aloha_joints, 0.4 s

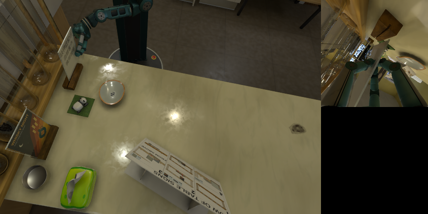R joints 72 -16 111 33 -19 -141, 323 -341 869, 88 -34 -34, 32 94 -11, 0, tips 0 -10 152, 5 3 152, -6 3 150. Torso joints 654. Base. Camera 1019 -119 1673, -37 17 -91, 20 97 10
[1.258, -0.271, 1.935, 0.570, -0.336, -2.461, 0.00, 0.000, -0.010, 0.152, 0.005, 0.003, 0.152, -0.006, 0.003, 0.150, 0.654, 0.000, 0.000, 0.000]

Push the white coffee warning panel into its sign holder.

[1.223, -0.207, 1.830, 0.520, -0.268, -2.420, 0.27, 0.000, 0.025, 0.125, -0.026, -0.022, 0.117, 0.020, -0.019, 0.123, 0.654, 0.000, 0.000, 0.000]
